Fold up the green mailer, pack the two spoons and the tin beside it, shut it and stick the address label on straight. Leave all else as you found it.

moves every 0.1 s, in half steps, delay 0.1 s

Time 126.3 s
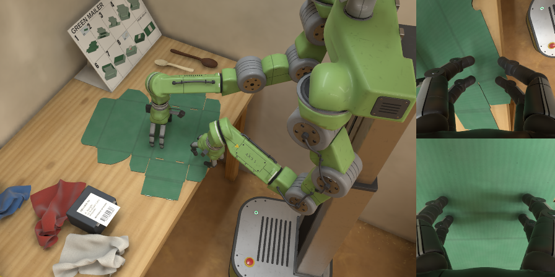C552 R460820507497600500482499402114t518434646i518564647m482565647r482434647e538748511 L501813476480592532573536443034t518525647i518475647m482475647r482525647e574770410

hold
L500500500
Rt500504501 L505500505
R508498502 L524500535
R515488512t500505501 L544498569
R534486536 L558496587
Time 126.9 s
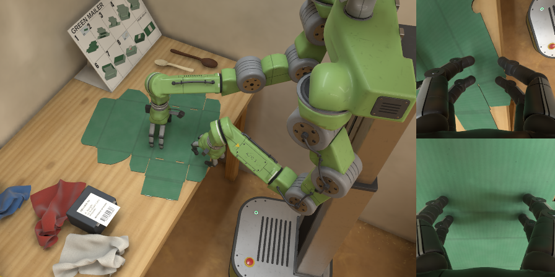C552 R460819507497600500482500402114t518436647i518566647m482565647r482434647e538748511 L503814478480592532573536443034t518525647i518475647m482475647r482525647e574770410

R548492554t500499500i500499500 L558494586
R547504551t500497499 L537498555
R530510537 L510502523
R514516516 L493506502
R503520503t500499500 L490506497
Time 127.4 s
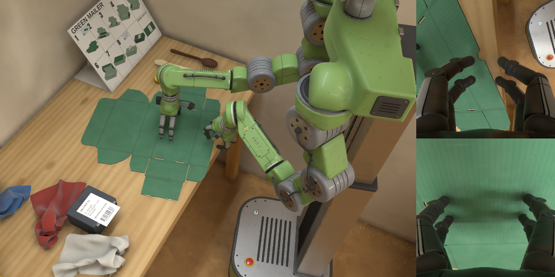C552 R469819517496600501482500402113t518436647i518565647m482565647r482435647e548751514 L513813495479592532573536442034t518525647i518475647m482475647r482525647e569770413

R501520498 L492508498
R502526499 L494514498
L494518500
L493518502
L486510505
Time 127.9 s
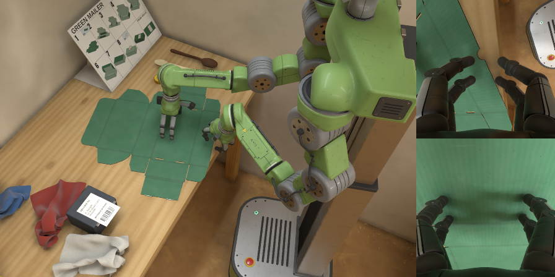C552 R469820518496600500481500402114t519435646i518565646m482565647r482435647e547751515 L511816494479592532573537443034t518525647i518475647m482475647r482525647e569771413

L480504505
L476502506
Ri500499501 L476500504
Rt499500501 L481490501
L484480500
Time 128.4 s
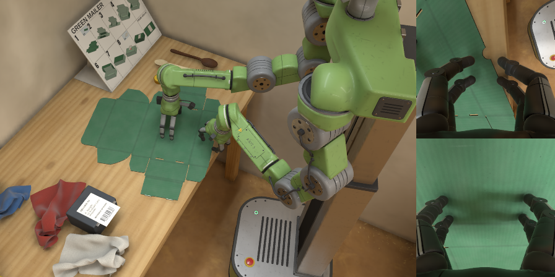C552 R469820518496600501481500402116t519435646i518567646m482565647r482435647e547751515 L507817496480592533573536443034t518525647i518475647m482475647r482529647e567771416

Ri500497501 L485468502r500493499
Ri500496501 L484462504r500490498
L480460505r500492498
Rt499502501i500496501 L478462505r500499500
L476466506
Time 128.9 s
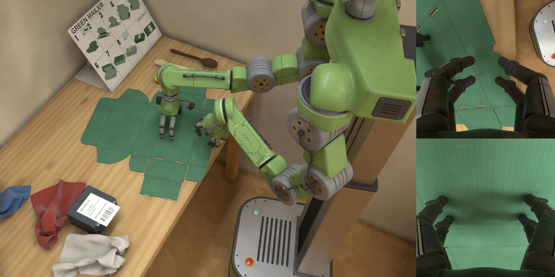C552 R469820518497600501481500402117t519434647i518567646m482565647r482435647e547751515 L504809496479592533573537443034t518525647i518475647m482475647r482524646e565770418

Ri500495502 L482474506501502502500
L519498499508512510500r500501500
L559524488513524520500
Rt498502501i500494503 L566554484518532525500
L549568486518532525500
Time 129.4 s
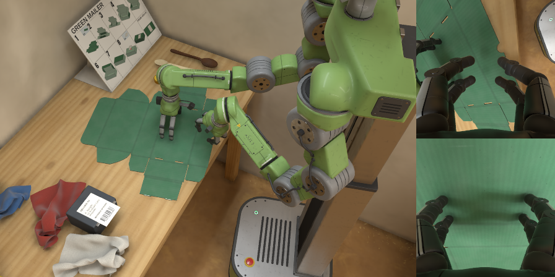C552 R469820518497600501481501402117t519434647i518567646m482565647r482435647e547751515 L506806496476589539565544439034t518525647i518475647m482475647r482525647e568770414

Rt499503501i500493503 L525552492512520518500
Rt499503500i500493502 L509522498506508508500
Ri500495501m500498500r500502500 L499504504
Rt500506501i500491502m500492502r500508502
Rt500511502i500484503m500485502r500515502
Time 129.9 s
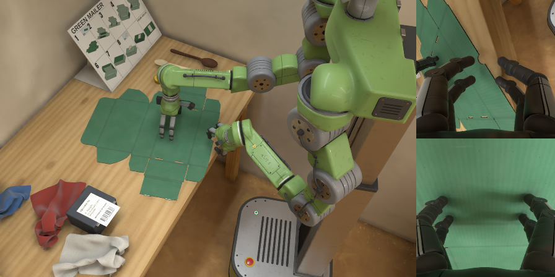C552 R469820518497600501481500402117t518434646i518567647m482565647r482435647e547751515 L513815494472581551549558435034t518525647i518475647m482475647r482525647e578771402

Rt500510502i500485503m500488502r500512502
Rt500507502i500489503m500492502r500508502
Rt500505501i500491502m500497501r500504501 L496502501
Rt500504501i500493502m500499501r500502501
Rt500503501i500494501m500500501r500501500
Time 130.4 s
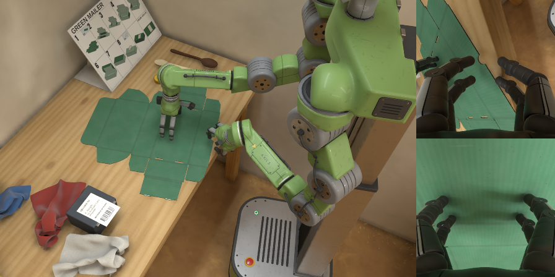C552 R469820518496600501481500402115t519435646i518566646m482560648r482439647e547751515 L513816494472581551549558435034t518525647i518475647m482475647r482525647e578771402

Rt500502501i500495501m500501500r500499500
Ri500496501
Rt500501501i500497501m500502500r500498500 L500500484
L503498447500502500500
Rm500503500 L500502421
Rt499501500i500497501 L489512415
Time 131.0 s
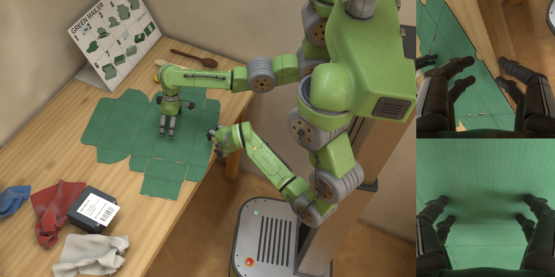C552 R468820518496600501481500402115t519435647i518566646m482561648r482438647e547751515 L513815492472581551549558435034t518525647i518475647m482475647r482525647e581770400

L478522432
Rm500503499 L474530458
L472526482
L472514497
Rr500499500 L477504502
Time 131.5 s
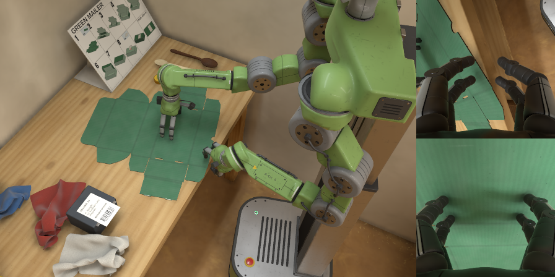C552 R469820518496600501481500402115t519435646i518566646m482562647r482437647e547751515 L509820474473581552549558435034t518525647i518475647m482475647r482525647e590768401

L487498503
Ri500498501 L493494502
L495488503
L495484503
L495480503
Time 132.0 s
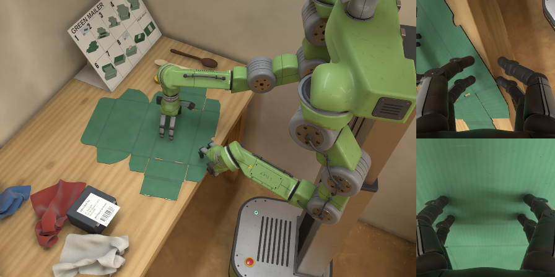C552 R469820518496600501481500402115t519435646i518566646m482563647r482437647e547751515 L506819475472581551549558434034t518525647i518475647m482475647r482527647e588769403

L490478506r500497499
L483478510r500496499
L478478515r500493499
L472474520r500489498
L475476518r500483497
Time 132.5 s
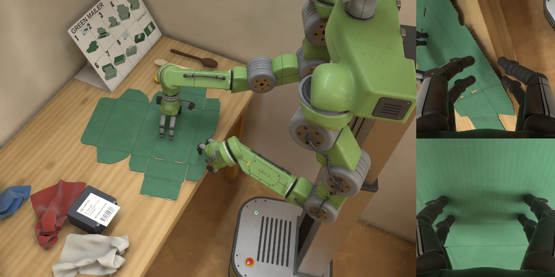C552 R468820518496600501481500402115t519435646i518566646m482563647r482437647e547751515 L504815476473582551549557435034t518525647i518475647m482475647r482535648e586769404

L482486514r500479496
Lr500478496
L495496505r500479495
Lr500480495
Lr500481495
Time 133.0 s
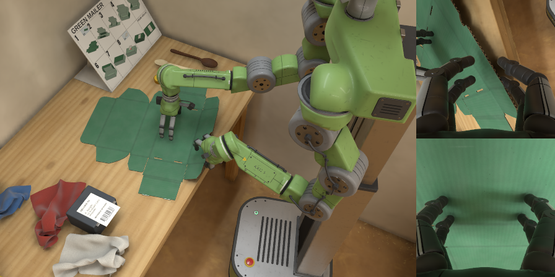C552 R468820518496600501481500402116t519435646i518567646m482563647r482436647e547751515 L501812478473582551549557435034t518525647i518475647m482475647r482530647e583770406

Lr500482495
hold
hold
hold
R506528502 L485486517500502500500r500486496
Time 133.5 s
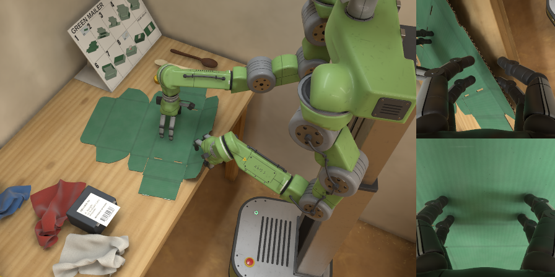C552 R468820518496600501481500402116t519435646i518567646m482563647r482436647e547751515 L501812478473582551549557434034t518525647i518475647m482475647r482524646e583770406

R506530502 L474474526500504500500e466510518
L466468537e454510525
L460470541r500487497e449508528
L450474541e446504533
L444482531r500488497e448504534
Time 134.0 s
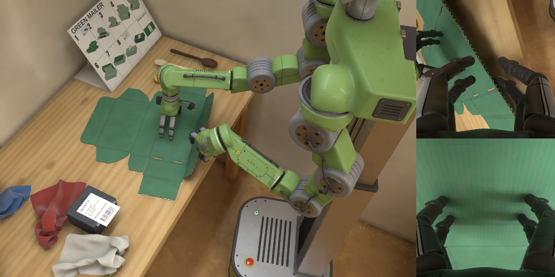C552 R468820518496600501481500402116t519435646i518567646m482563647r482436647e547751515 L496807483474582551549557434034t518525647i518475647m482475647r482524646e575771410

L440492517e453502529
L441502505r500489497e459502524
L444510500e466502520
L453518498r500492498e474502514
L463520501r500496499e481504510
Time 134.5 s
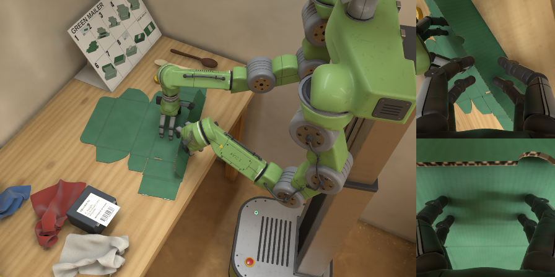C552 R468820518496600501481500402116t519435646i518567646m482563647r482436647e547751515 L483806486474582551548557434034t518525647i518475647m482475647r482518645e564772417

L472518503r500500501
L485514502r500503501
L491508502r500505502
R508530500 L509496498r500507503
L527484493r500509503
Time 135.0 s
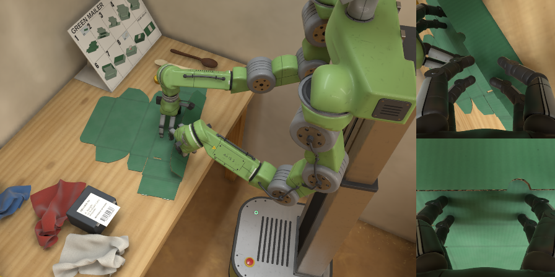C552 R468820518496600501480500402116t519435646i518567646m482564647r482436647e547751515 L479808486473582551548557434034t518525647i518475647m482475647r482515643e561772419

L547484485r500510503
L557492478r500510503
L562510462r500508502
L554522452r500505501
L533520467r500501500
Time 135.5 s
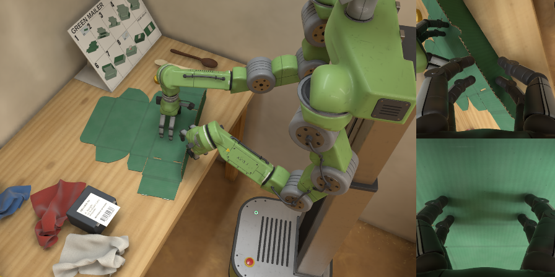C552 R468820518496600501481500402116t519435646i518567646m482563647r482436647e547751515 L490805481473582551548557434034t518525647i518475647m482475647r482527648e572771413

L511510488r500498499
Lr500497499
hold
hold
hold
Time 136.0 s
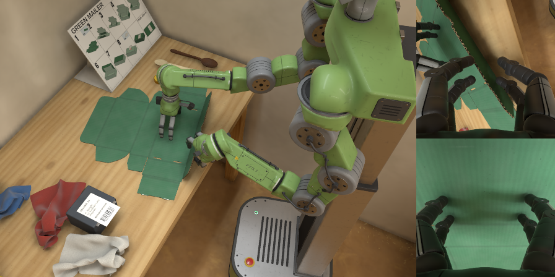C552 R468820518496600501481500402116t519435646i518567646m482564647r482436647e547751515 L495808476473582551548557434034t518525647i518475647m482475647r482526647e578771410

L496506476507504506500
L494508453516510510500
L495508441519512513500
L489502447519512513500
L467494467512522509500
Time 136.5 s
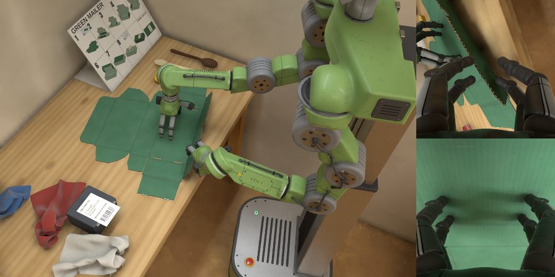C552 R468820518496600501481500402116t519435646i518567646m482564647r482436647e547751515 L494808467472573562539568438034t518525647i518475647m482475647r482526647e585771411

L444484492503534505500
L436482514497546503500
L443488529497554503500r500499500
L453496537498558506500
L462500542498558506500
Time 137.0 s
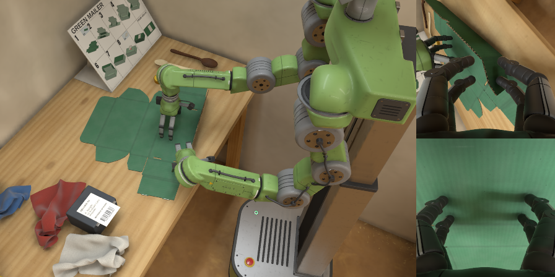C552 R468820518496600501481500402116t519435646i518567646m482564647r482436647e547751515 L483805467489570570515571431034t518525647i518475647m482475647r482527647e565773416

L473504547499550504500r500497500
L483506549499540504500
L498508549499524502500
L511510553t500499500r500500499
L522512549r500501500
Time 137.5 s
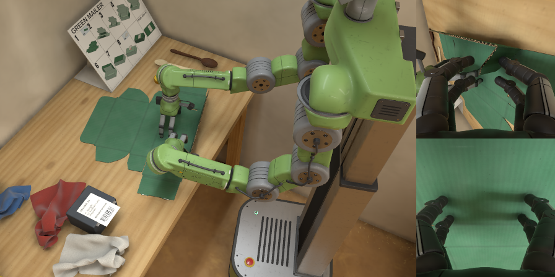C552 R468820518496600501481500402116t519435646i518567646m482563647r482436647e547751515 L479806479515570569484571431036t518527647i518475647m482475647r482524647e544770421

L525510540t500498500
L519508522t500498500
L511504505
L492490483
L477476461
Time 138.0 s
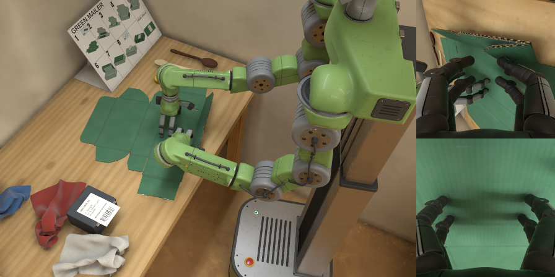C552 R468820518496600501481500402116t519435646i518567646m482564647r482436647e547751515 L483808486515570569484571431033t518524647i518475647m482475647r482525647e547771422

L472464435
L472466418498496499500
L444492421493478502500t500501500
L412524434490460506500
L389538448490448508500
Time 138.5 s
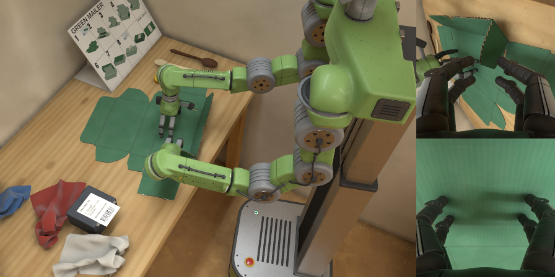C552 R468820518496600501481500402116t519435646i518567646m482564647r482436647e547751515 L472803468507572569491569428033t518524647i518475647m482475647r482525647e544769419

L380538460491444510500
L373534479493442511500
L374528492495442513500
L394520501497452512500
L422514505497464510500
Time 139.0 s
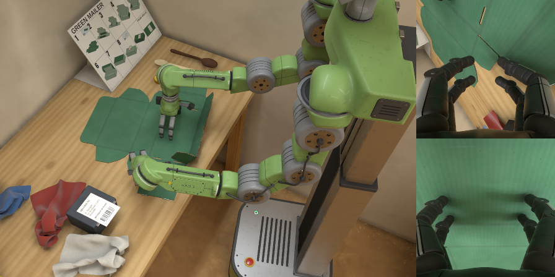C552 R468820518496600501481500402116t519435646i518567646m482564647r482436647e547751515 L443811461474575561518566427034t518525647i518475647m482475647r482525647e536769418

L457506505498480506500
L484502504499490504500
hold
hold
hold
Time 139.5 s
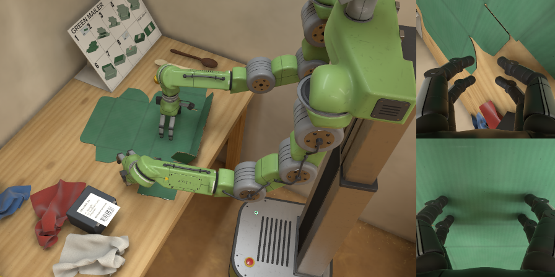C552 R468820518496600501481500402116t519435646i518567646m482564647r482436647e547751515 L433812461461574555527567431034t518525647i518475647m482475647r482525647e534768419

hold
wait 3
L502518509
L504530516
L505524520
L505508522
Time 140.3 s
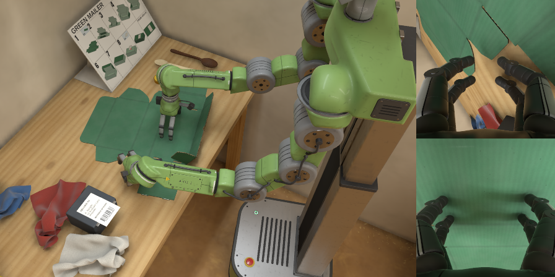C552 R468820518496600501481500402116t519435646i518567646m482564647r482436647e547751515 L433814462461574555528567431034t518525647i518475647m482475647r482525647e534769420

L504504524
L505500522
L503494519
L504484518
L505472520t502495499
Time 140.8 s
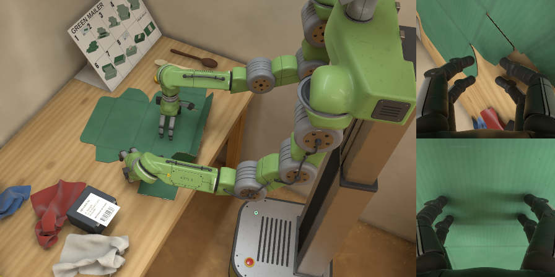C552 R468820518496600501481500402116t519434646i518566646m482564647r482435647e547751515 L434815465460574555527566430038t517528647i518475647m482475647r482525647e535769421

L507464522t502492499
L507466527t502490498
L508470533t503488498
L509474537t503487498
L507484535t503488498
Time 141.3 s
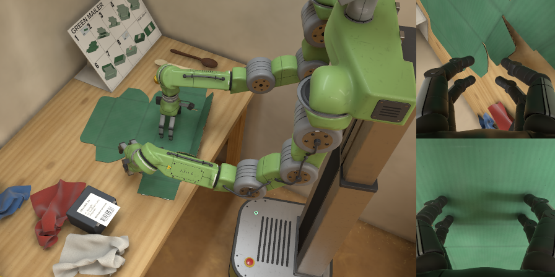C552 R468820518496600501481500402116t519434646i518566646m482564647r482435647e547751515 L434807468460574554526566429040t516531647i518475647m482475647r482525647e535768422

L498504499t503493499
L489528462t502499500
L486554451t501502501
L491568464t501504501
L496548482t500505501
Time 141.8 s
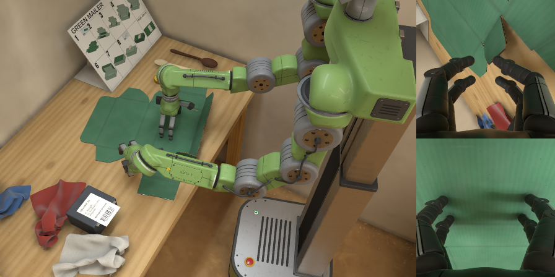C552 R468820518496600501481500402116t519435646i518567645m482564647r482436647e547751515 L434809466461574555527566430027t520518645i518475647m482475647r482525647e534768421

L499518496t499506501
L499502502t498505501
hold
L498500506t499501500
L504500526
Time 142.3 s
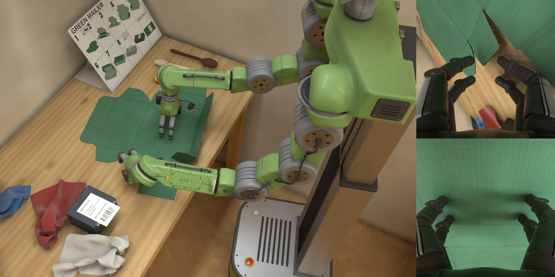C552 R468820518496600501481500402116t519435646i518567645m482564647r482436647e547751515 L434815463461574555527567431034t519525646i518475647m482475647r482525647e534769420

L507496545
L509478552
L510460550
L510458550
L511466553
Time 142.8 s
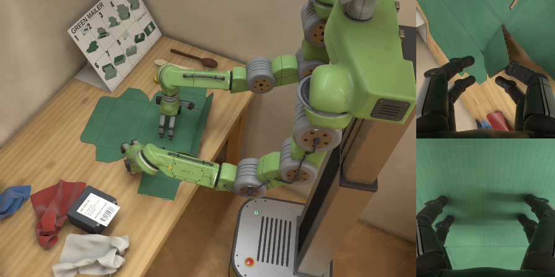C552 R468820518496600501481500402116t519435646i518567645m482564647r482436647e547751515 L436811473461574555527567431035t519526646i518475647m482475647r482525647e535768423

L512482559
L511496561t500498500
L510514558
L510528550t500497500
L509534537
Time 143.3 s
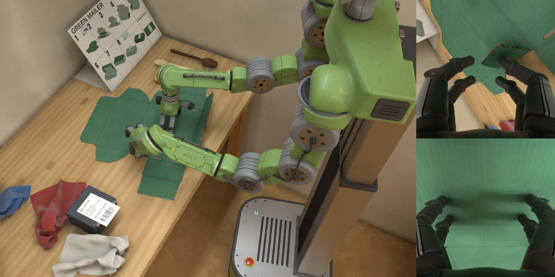C552 R468820518496600501481500402116t519435646i518567645m482564647r482436647e547751515 L438806486461574555527567431035t519526647i518475647m482475647r482525647e535768427

L506532526
L502522515
L499508504
L495484486t500501500
L493466471
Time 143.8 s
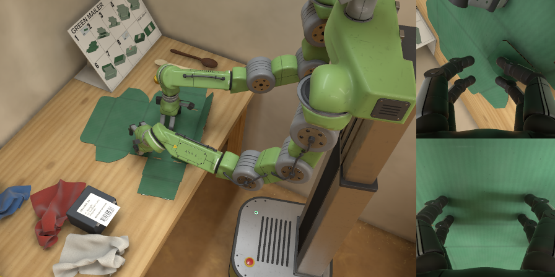C552 R468820518496600501481500402116t519435646i518567645m482564647r482436647e547751515 L440813493461574555527567431032t519523647i518475647m482475647r482525647e535768429

L489462456t500502500
L487474445
L486490443
L486506449495504503500t500497500i500503500m500503500r500497500
R508528500501500504500 L488506476472514513500t500496499i500506498m500506498r500494498
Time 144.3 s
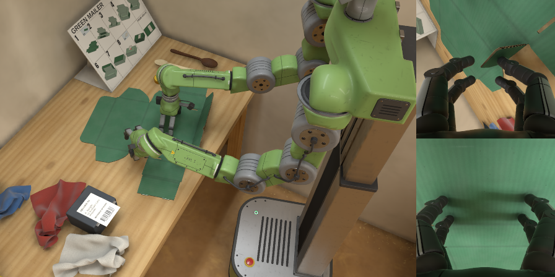C552 R468820518496600501481500402116t519435646i518567645m482564647r482436647e547751515 L438806481461573555527567431034t519525647i518475647m482475647r482525647e535768425

R508528502501502511500 L490502506446528525500t500485495i500522492m500522492r500478492
R506526502502502515500 L492498523431534534500t500498499i500503499m500503499r500497499
R505526503502504515500 L493500525429536535500t500490497i500514495m500514495r500486495
R503526503 L493500525429536533500t500506503i500490504m500490504r500510504
R503526503501502504500 L493502521434532530500t500503502i500496503m500496503r500504503
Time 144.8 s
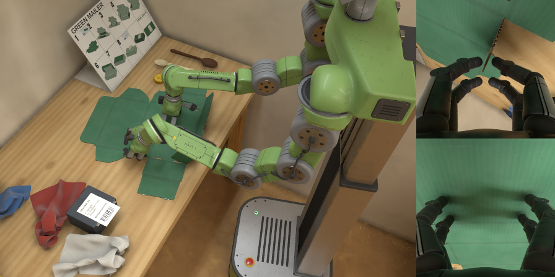C552 R468819518488599503479500402117t518435646i518568645m482564647r482436647e552754514 L435807480453583531496533406013t519516644i518487643m482487643r482513643e534766431

L494500515457520522500t500503503i500493504m500493504r500507504
Lt500493498i500510497m500510497r500490497
R502528501 Lt500499500i500501500m500501500r500499500
Lt500496498i500506498m500506498r500494498
Lt500487495i500517492m500517492r500483492
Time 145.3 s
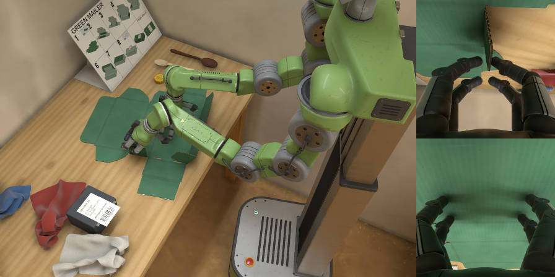C552 R468819518487599503479501402117t519435646i518568645m482564647r482436647e553754514 L434807482444582513478500402011t519515645i518487645m482487645r482513645e535766435

L498504501t500499500i500501500m500501500r500499500
Lt500493498i500511496m500511496r500489496
Lt500507503i500491504m500495504r500505504
Lm500498503r500502503
Lm500499503r500501503
